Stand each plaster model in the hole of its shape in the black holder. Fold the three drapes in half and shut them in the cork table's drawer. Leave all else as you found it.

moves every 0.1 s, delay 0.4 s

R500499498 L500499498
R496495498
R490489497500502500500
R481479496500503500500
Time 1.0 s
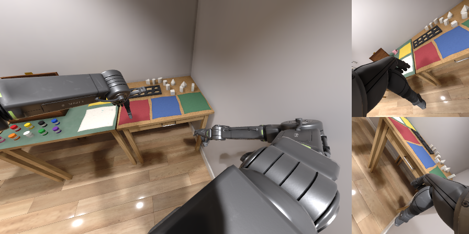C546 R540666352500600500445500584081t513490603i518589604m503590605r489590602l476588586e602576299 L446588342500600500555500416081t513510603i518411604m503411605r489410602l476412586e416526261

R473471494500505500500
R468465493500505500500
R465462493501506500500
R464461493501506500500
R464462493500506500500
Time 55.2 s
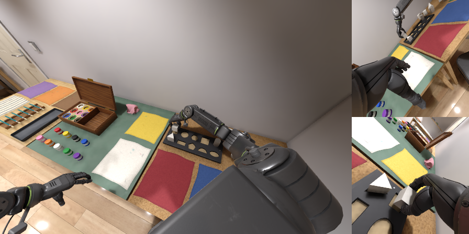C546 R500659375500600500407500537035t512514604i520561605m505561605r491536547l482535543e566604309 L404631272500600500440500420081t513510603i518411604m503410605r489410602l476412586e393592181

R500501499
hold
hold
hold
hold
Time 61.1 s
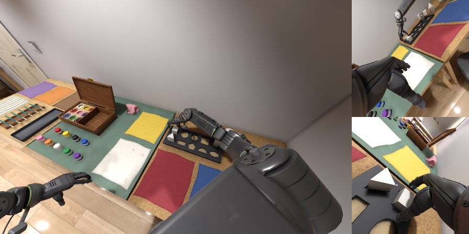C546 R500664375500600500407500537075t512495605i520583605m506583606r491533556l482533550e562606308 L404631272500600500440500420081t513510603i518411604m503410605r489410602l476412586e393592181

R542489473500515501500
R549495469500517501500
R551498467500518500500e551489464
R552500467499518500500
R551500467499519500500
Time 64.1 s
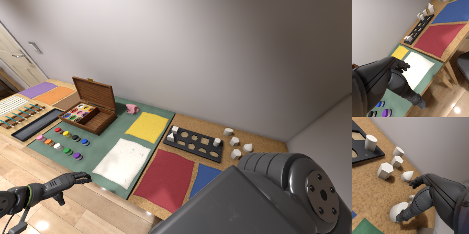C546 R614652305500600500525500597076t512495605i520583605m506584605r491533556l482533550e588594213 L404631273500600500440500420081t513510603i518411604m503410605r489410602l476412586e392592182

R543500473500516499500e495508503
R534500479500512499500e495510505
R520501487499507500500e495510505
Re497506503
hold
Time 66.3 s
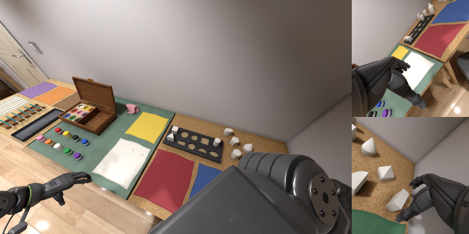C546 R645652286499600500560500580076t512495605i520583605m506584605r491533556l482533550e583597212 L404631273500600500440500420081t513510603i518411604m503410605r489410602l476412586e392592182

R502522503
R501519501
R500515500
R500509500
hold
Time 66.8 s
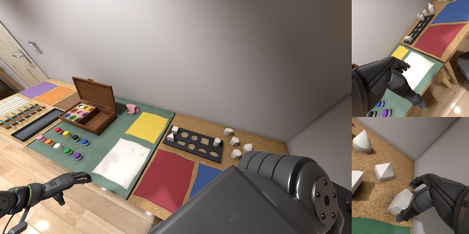C546 R646659288500600500566500575076t512495605i520583605m506584605r491533556l482533550e582602216 L404631273500600500440500420081t513510603i518411604m503410605r489410602l476412586e392592182

hold
hold
Rt500502500i500497500m499498500
Rt500505500i500495500m499496500
Ri500495500m500495500
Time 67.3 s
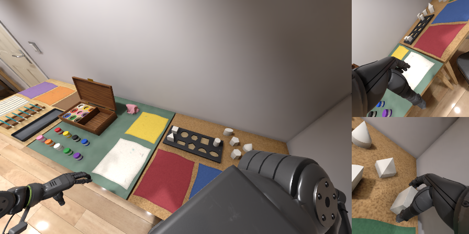C546 R646664288500600500567500574076t512495605i520583605m506584605r491533556l482533550e582604218 L404631273500600500440500420081t513510603i518411604m503410605r489410602l476412586e392592182

Rt500504500i500495500m500495500
Rt500504500i500495500m500495500
Rt500504500i500495500m500495500
Rt500504500i500495500m500495500
Rt500504500i500495500m500495500
Rt500504500i500495500m500495500
Rt500504500i500495500m500495500
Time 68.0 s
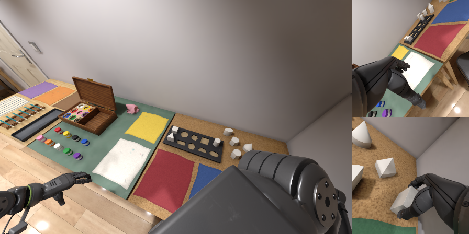C546 R646664288500600500567500574063t513501605i520575605m505577605r491533556l482533550e582604218 L404631273500600500440500420081t513510603i518411604m503410605r489410602l476412586e392592182

Rt500499500i499500500m500495500
Rt500501500i500499500m500499500
Rt500507500i500497500m500498499r500500499l500500499
Rt501515500i500494500m500496499r500500497l501500498
Rt501517499i499493500m500494499
Ri499492499m500493499r500500497l501500498
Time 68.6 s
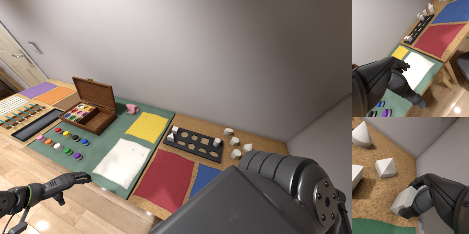C546 R646664288500600500567500574052t513505605i520569605m505569606r491533556l482533550e582604218 L404631273500600500440500420081t513510603i518411604m503410605r489410602l476412586e392592182

Ri499491499m500492499l501500498
Rr500500498
Rr500500498l500500498
hold
Rr500500498l500500498
R500497500
R500492500
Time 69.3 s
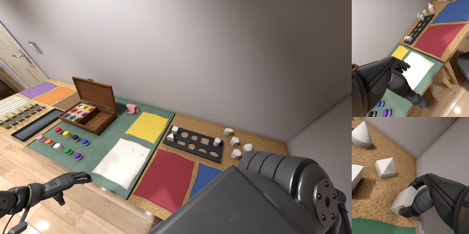C546 R646664288500600500567500574049t513507605i520568606m505569605r492533552l483533547e582604218 L404631273500600500440500420081t513510603i518411604m503410605r489410602l476412586e392592182

R500483499r500501499l500501499
R500474499
R499468500
R497467502
R488471506500496500500r500501499l500501499
R475480512501490500500
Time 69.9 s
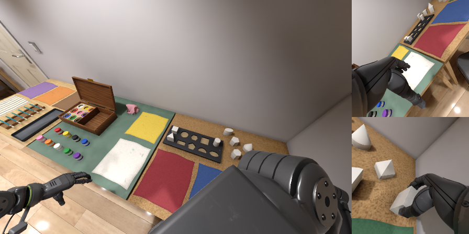C546 R646660288500600500567500574049t513507605i520568606m505568606r492534549l482533544e582603217 L404631273500600500440500420081t513510603i518411604m503410605r489410602l476412586e392592182

R463488517501484500500
R455495520500481500500
R452498522500480501500r499501499l500501500
R450500523500479501500
R450500522500479501500
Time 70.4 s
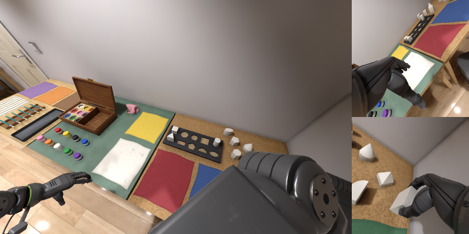C546 R641649291501600500562499579049t513507605i520568605m505568606r492535548l482534543e583599214 L404631273500600500440500420081t513510603i518411604m503410605r489410602l476412586e392592182

R450500522500479500500
R451500522500480500500
R451500523500480501500
R450500523500480501500e503506509
R450500523500479501500
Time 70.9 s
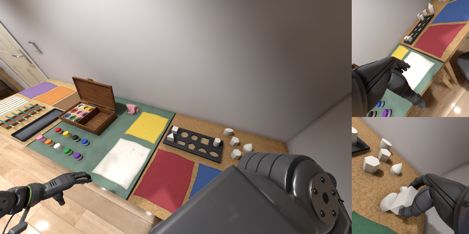C546 R621648300501600500536500593049t513507605i520568605m505568606r491536547l481535543e581598212 L404631273500600500440500420081t513510603i518411604m503410605r489410602l476412586e392592182

R450500523500479501500
R451500523500479501500
R451499523500480501500
R451500523500480500500
R451499523501480500500
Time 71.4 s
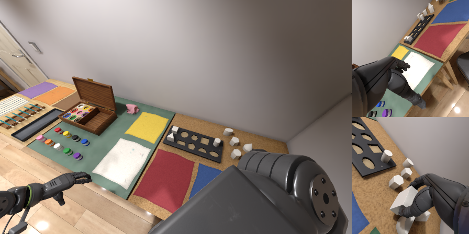C546 R600648310501600500507500600049t513507605i520568605m505568606r491536547l481535543e582600214 L404631273500600500440500420081t513510603i518411604m503410605r489410602l476412586e392592182

R451499523501480501500
R451499523500480501500
R451499523500480501500
R451499523500480500500e506513538
R451499522500479500500
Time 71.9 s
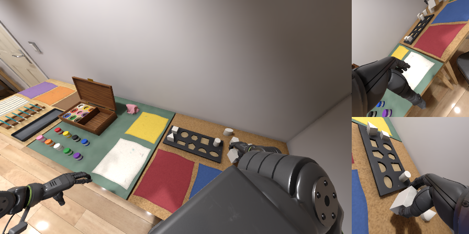C546 R581648319501600500480500598049t513507605i520568605m505568606r491536547l481535543e587603223 L404631273500600500440500420081t513510603i518411604m503410605r489410602l476412586e392592182

R451499522500479500500
R451499522500480501500
R452499522500480501500
R452499522500480501500
R452499522500480501500
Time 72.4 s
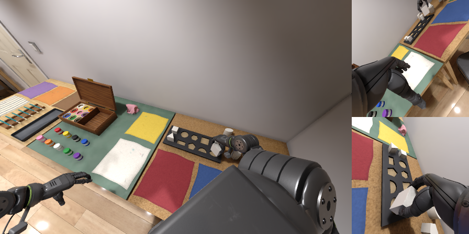C546 R557648330501600500450500586049t513507605i520568605m505568606r491536547l481535543e590608238 L404631273500600500440500420081t513510603i518411604m503410605r489410602l476412586e392592182

R451499523500480501500e488507551
R451498523501480501500e483507551
R451498522501480500500
R452499522501480501500
R453501522500480501500
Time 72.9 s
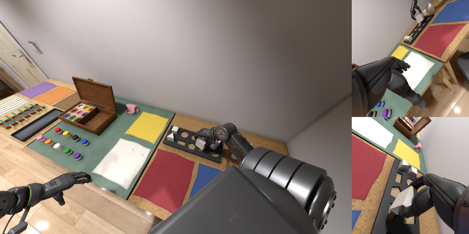C546 R538648338501600500428501570049t513507605i520568605m505568606r491536547l481535543e590612258 L404631272500600500440500420081t513510603i518411604m503410605r489410602l476412586e392592182

R461505518500483501500e482495543
R474510512e490494529
R487515505
R496519501
R500518499t499515498i500492499
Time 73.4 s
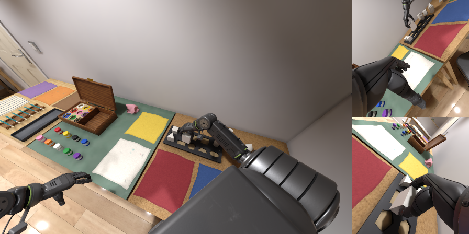C546 R517648348501600500411500545049t513507605i520568605m505568606r491536547l481535543e582613280 L404631272500600500440500420081t513510603i518411604m503410605r489410602l476412586e392592182

R501515499
R500510500
R500505500
Rt502516499
hold
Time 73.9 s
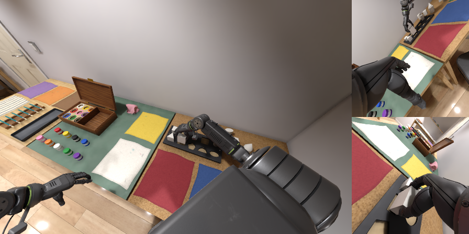C546 R510655351500600500407500537049t513506605i520568605m505568606r491536547l481535543e579613287 L404631272500600500440500420081t513510603i518411604m503410605r489410602l476412586e392592181

hold
hold
hold
hold
hold
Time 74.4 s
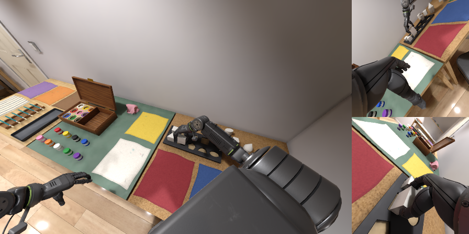C546 R511658351500600500407500537049t512506604i520568605m505568606r491536547l481535543e578613286 L404631272500600500440500420081t513510603i518411604m503410605r489410602l476412586e392592182

hold
hold
hold
R501499498t503516499
hold
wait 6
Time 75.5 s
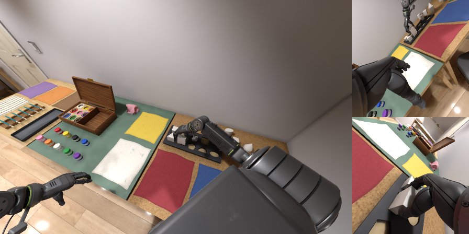C546 R511658351500600501407500537049t514506604i520568605m505568606r491536547l481535543e578613286 L404631272500600500440500420081t513510603i518411604m503410605r489410602l476412586e392592182

Rt500516499i499492499
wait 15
R500499500500499500500
R499499500t499516499m500493498
R498500501500498500500
R499501501
hold
R500502500
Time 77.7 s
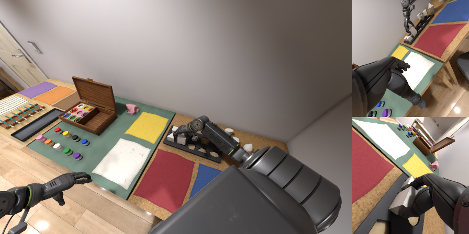C546 R511658351500600500407500537049t513506604i520568605m505568606r491536547l481535543e578613286 L404631272500600500440500420081t513510603i518411604m503410605r489410602l476412586e392592182

R500504499
R500505499t502516499
R500505499
R501505499
R501506499
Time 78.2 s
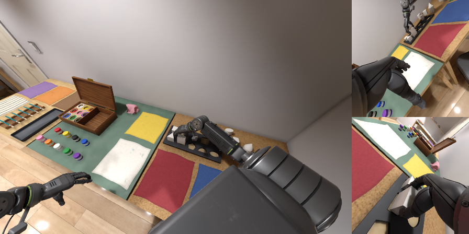C546 R510658352500600500407500536049t512506604i520568605m506568605r491536547l481535543e578613287 L404631272500600500440500420081t513510603i518411604m503410605r489410602l476412586e392592181

R501506500
hold
hold
hold
hold
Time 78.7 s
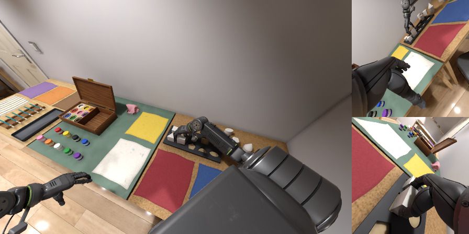C546 R510660352500600501406500535049t513506605i520568605m506568605r491536547l481535543e577614287 L404631273500600500440500420081t513510603i518411604m503410605r489410602l476412586e393592182

hold
R501499499
hold
hold
Rt500508500i500496500m500497500
